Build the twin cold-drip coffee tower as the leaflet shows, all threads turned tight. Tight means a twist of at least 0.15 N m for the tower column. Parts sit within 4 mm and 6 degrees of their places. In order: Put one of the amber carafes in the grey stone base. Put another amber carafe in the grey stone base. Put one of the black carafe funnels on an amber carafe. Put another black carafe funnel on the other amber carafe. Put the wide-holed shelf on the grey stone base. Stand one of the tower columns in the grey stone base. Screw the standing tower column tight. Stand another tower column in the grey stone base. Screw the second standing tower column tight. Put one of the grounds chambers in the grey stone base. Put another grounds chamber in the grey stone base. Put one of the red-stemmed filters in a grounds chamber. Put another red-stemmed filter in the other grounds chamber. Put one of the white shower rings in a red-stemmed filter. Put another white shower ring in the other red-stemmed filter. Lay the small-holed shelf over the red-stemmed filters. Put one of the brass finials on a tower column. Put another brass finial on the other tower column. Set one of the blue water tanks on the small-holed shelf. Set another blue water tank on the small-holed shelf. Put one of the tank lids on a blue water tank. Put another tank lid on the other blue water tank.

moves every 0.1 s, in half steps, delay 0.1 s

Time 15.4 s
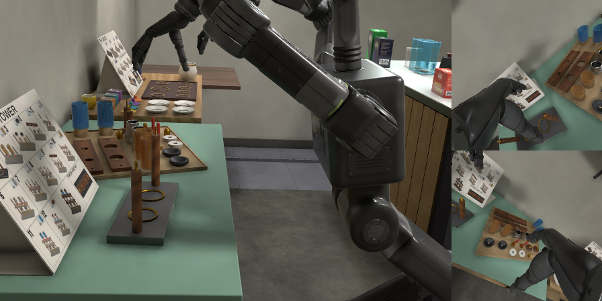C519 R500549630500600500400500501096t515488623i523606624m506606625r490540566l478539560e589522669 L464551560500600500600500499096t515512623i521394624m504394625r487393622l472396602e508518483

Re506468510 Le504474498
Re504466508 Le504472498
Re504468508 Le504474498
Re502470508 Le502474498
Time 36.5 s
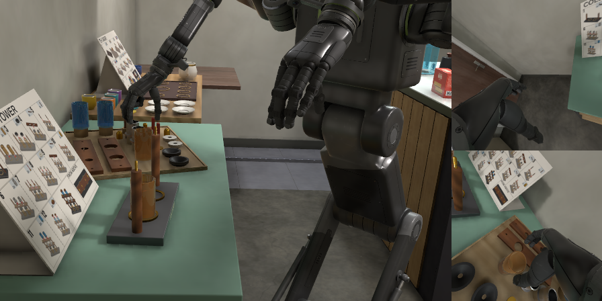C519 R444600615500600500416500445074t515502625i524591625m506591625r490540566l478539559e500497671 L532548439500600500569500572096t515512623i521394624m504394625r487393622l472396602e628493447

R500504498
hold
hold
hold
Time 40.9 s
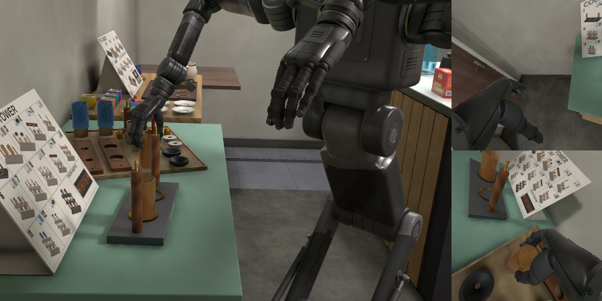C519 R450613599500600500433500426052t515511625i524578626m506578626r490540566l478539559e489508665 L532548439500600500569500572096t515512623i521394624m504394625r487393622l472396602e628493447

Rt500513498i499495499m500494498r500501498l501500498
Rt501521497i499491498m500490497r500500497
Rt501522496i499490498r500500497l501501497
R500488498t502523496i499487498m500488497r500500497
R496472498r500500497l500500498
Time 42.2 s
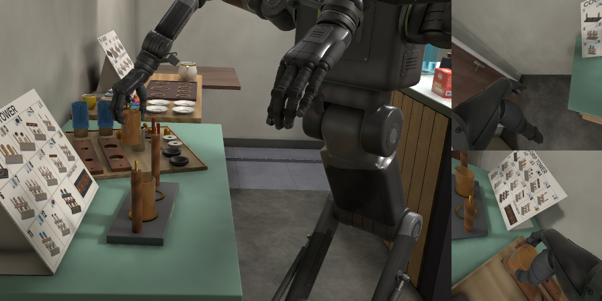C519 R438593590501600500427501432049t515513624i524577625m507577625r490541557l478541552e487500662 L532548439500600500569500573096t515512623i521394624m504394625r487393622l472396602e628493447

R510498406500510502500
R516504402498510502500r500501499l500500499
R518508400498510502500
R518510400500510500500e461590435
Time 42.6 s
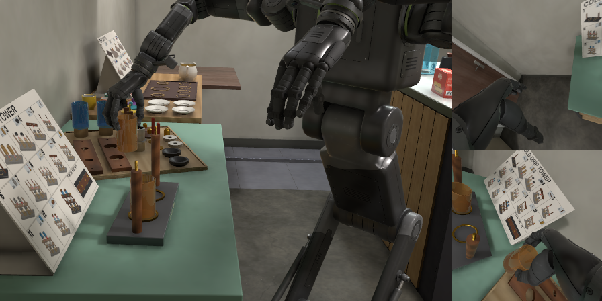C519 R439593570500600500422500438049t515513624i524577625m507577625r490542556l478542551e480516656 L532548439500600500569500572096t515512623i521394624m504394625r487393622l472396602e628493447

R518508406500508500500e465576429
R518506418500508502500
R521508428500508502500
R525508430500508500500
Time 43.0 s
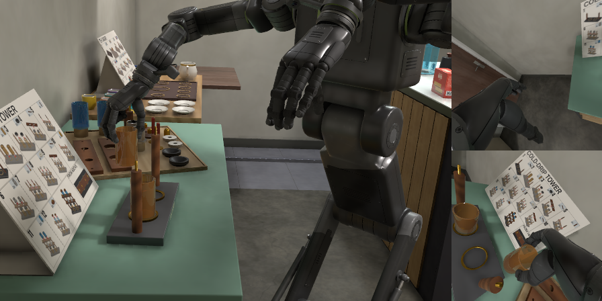C519 R443595550500600500418500443049t515513624i524577625m507577625r490542556l478542551e472533642 L532548439500600500569500572096t515512623i521394624m504394625r487393622l472396602e628492447

R531510435500508500500
R541514445500508500500
R551518463500508502500
R562520489500508502500
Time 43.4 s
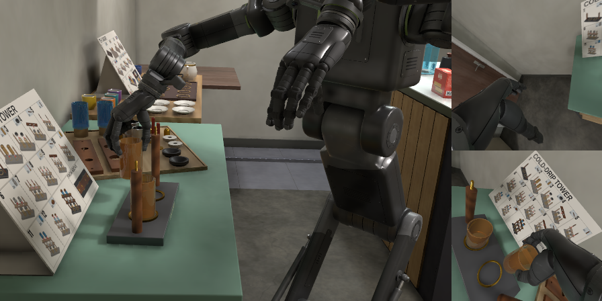C519 R449598536500600500414500448049t515513624i524577625m507577625r490542556l478542551e470545628 L532548439500600500569500572096t515512623i521394624m504394625r487393622l472396602e628492447

R556524505
R538530507500502500500
R520528504500502498500
R508520502
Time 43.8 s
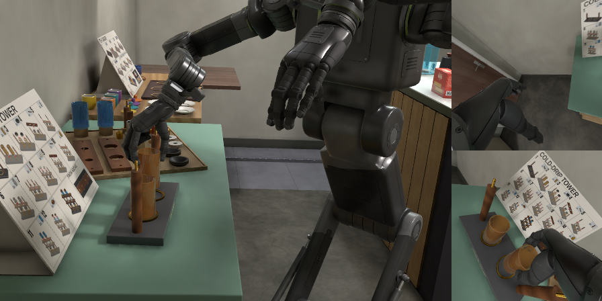C519 R460604534499600500412499452049t515513624i524577625m507577625r490542556l478542551e472550625 L532548439500600500569500572096t515512623i521394624m504394625r487393622l472396602e628492447

R502510500
hold
hold
hold
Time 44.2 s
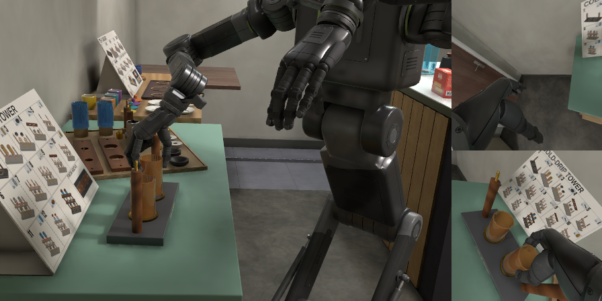C519 R461607534500600500412500452049t515513624i524577625m507577625r490542556l478542551e472552625 L532548439500600500569500573096t515512623i521394624m504394625r487393622l472396602e628492447

R502496502
hold
R502496504
R502496506
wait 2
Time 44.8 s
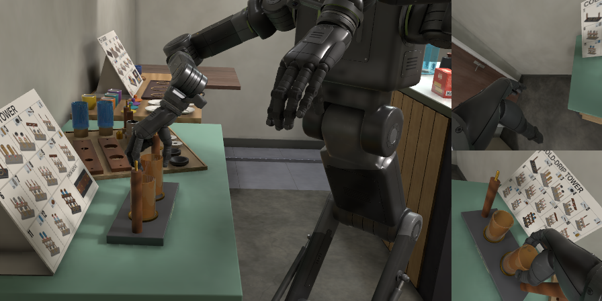C519 R461607535500600500412500452049t515513624i524577625m507577625r490542556l478542551e472551626 L532548439500600500569500572096t515512623i521394624m504394625r487393622l472396602e628492447

hold
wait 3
R500506500
R500514498500500502500
R500514500
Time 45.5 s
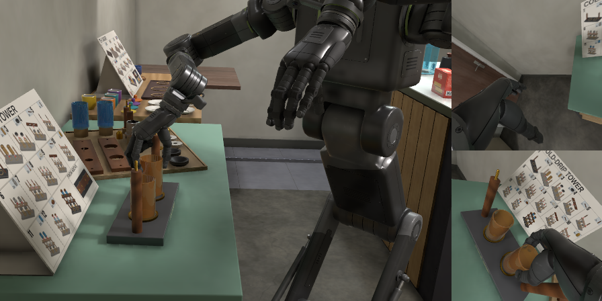C519 R461608535500600500412500452049t515513624i524577625m507577625r490542556l478542551e473552626 L532548439500600500569500572096t515512623i521394624m504394625r487393622l472396602e628492447

R500510500
R502506502
hold
hold
hold
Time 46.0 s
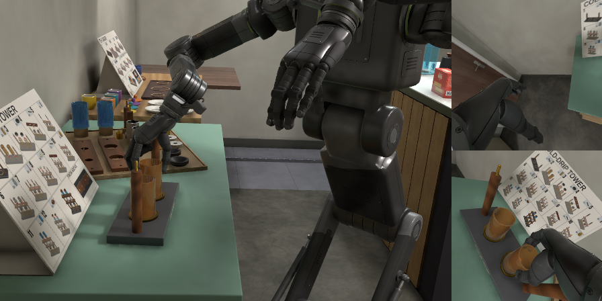C519 R460610535499600500412500453050t515513624i524577625m506577625r490542556l478542551e473553625 L532548439500600500569500572096t515512623i521394624m504394625r487393622l472396602e628492447

Rt501512499i499494499m499494499
Rt501500500i500499500m500499500
Rt500499500i500501500m500501500
Rt500499500i500502500m501502500
Rt500499500i500502500m500502500
R502496500t500498500i500502500m500502500
R502480500t500493500i500509500m500509500r500500503l501499503
R500458500t500490500i500512500m500513500r500499504l500499503e490480502
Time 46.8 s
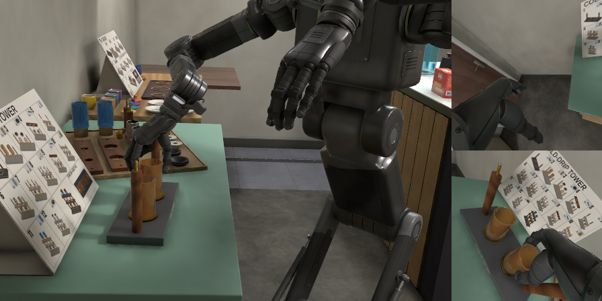C519 R460610535500600500412500452055t515510624i524580625m507580625r490542556l478542551e473553625 L532548439500600500569500572096t515512623i521394624m504394625r487393622l472396602e628493447

R494430502t500493500r500498507l501498506e484466504
R488406506l500499504
R484404514r500500504l500500503
R481414528500498500500r500500502l500500502
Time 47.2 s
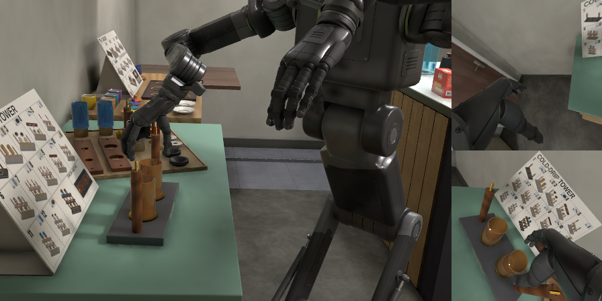C519 R459597535499600500412499452075t515502624i524592625m507592625r490540563l478540556e470547626 L532548439500600500569500572096t515512623i521394624m504394625r487393622l472396602e628492447

R483428548r500500502
R485442564500496500500
R489454576r500500501l501500501
R492462584500496498500r500500501
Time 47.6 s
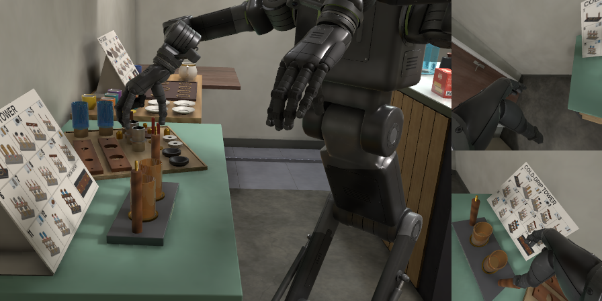C519 R455581545499600500413499451076t515501624i524592625m507593625r490540565l478540558e470536636 L532548439500600500569500572096t515512623i521394624m504394625r487393622l472396602e628492447

R494472594500492498500
R500484600500488500500l500499501
R510506602500484500500
R520530600500482500500e573388561
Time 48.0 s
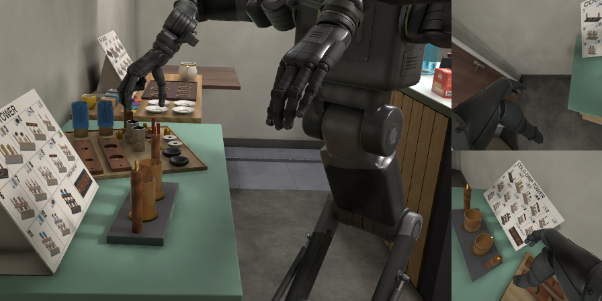C519 R453575564499600500416500446076t515501624i524592625m507593625r490540566l479539559e480514656 L532548439500600500569500572096t515512623i521394624m504394625r487393622l472396602e628492447

R528550587500478500500e561418539
R533564577500476500500
R539574567500476498500
R539578561500476498500
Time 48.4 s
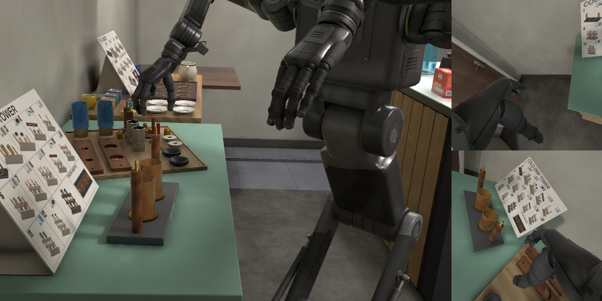C519 R459586584499600500426499433076t515501624i524592625m507593625r490540566l478539560e493496665 L532548439500600500569500573096t515512623i521394624m504394625r487393622l472396602e628493447

R539580561500476500500
R539578559500476500500
R539574555500478500500
R535568547500480500500
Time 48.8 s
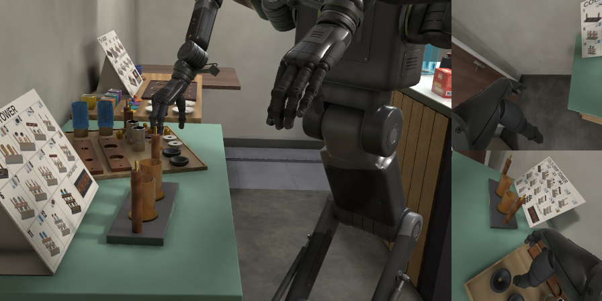C519 R467603597500600500439499421076t515501624i524592625m507593625r490540566l478539560e496498669 L532548439500600500569500572096t515512623i521394624m504394625r487393622l472396602e628493447

R525556532502486500500
R512546516502492498500
R506530506
R502516502
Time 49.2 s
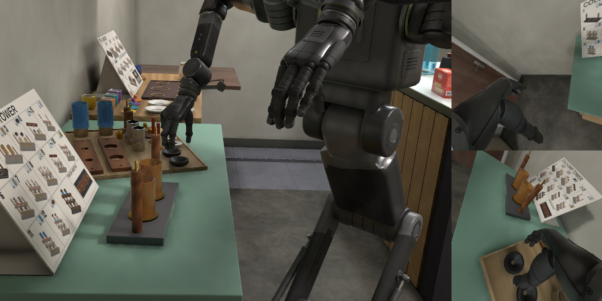C519 R472616605500600500448500415076t515501624i524592625m507593625r490540566l478539560e499507672 L532548440500600500569500572096t515512623i521394624m504394625r487393622l472396602e628493447

R502506500
hold
hold
R500498498
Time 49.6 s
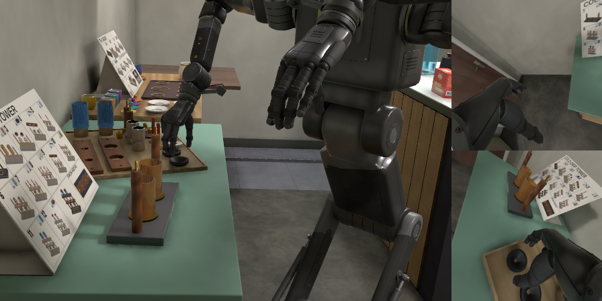C519 R472618605500600500448500415076t515501624i524592625m507593625r490540566l478539560e499509672 L532548439500600500569500572096t515512623i521394624m504394625r487393622l472396602e628493447

hold
hold
R500500498
R498500496
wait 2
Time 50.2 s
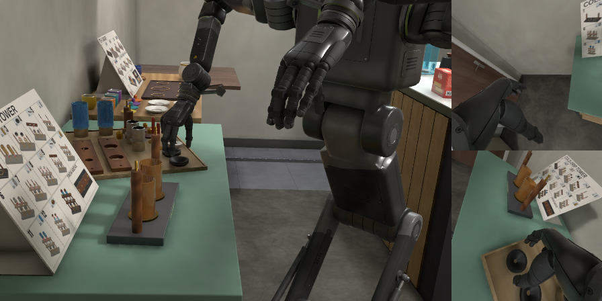C519 R472618605500600500448500415076t515501624i524592625m507593625r490540566l478539560e498509672 L532548439500600500569500572096t515512623i521394624m504394625r487393622l472396602e628493447

hold
R502512500
R502526500
R500534498
R500532498
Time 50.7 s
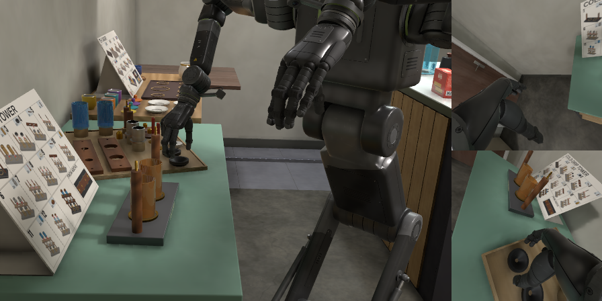C519 R472621605500600500448500415076t515501624i524592625m507593625r490540566l478539560e498512672 L532548439500600500569500572096t515512623i521394624m504394625r487393622l472396602e628493447

R500524498
R502514500
hold
hold
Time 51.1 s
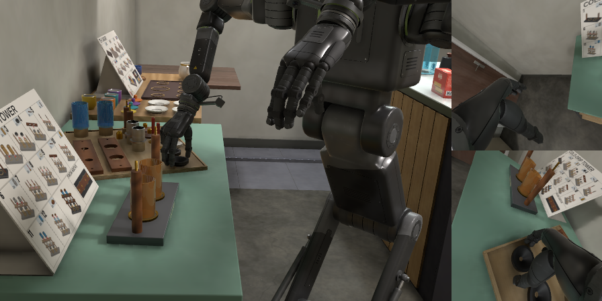C519 R472627605500600500448500415076t515501624i524592625m507593625r490540566l478539560e497517671 L532548439500600500569500572096t515512623i521394624m504394625r487393622l472396602e628493447

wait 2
R500498498t500503500i499497500m500497500
Rt500505500i499495500m500495500
Rt500505500i500495500m500495500
Rt500505500i500495500m500495500
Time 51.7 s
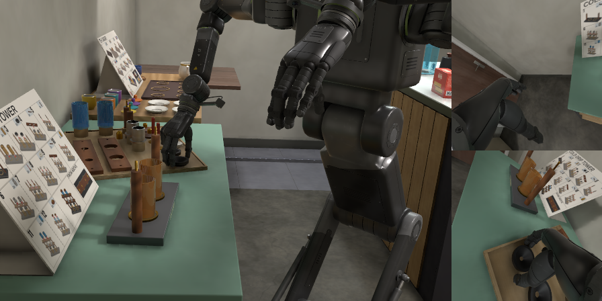C519 R472627605500600500448500415069t515505624i523588625m507589625r490540566l478539560e497517671 L532548439500600500569500572096t515512623i521394624m504394625r487393622l472396602e628493447

Rt500505500i500495500m500495500
Rt499505500i500495500m500495500
Rt499505500i500495500m500495500
Rt500504500i500495500m500495500
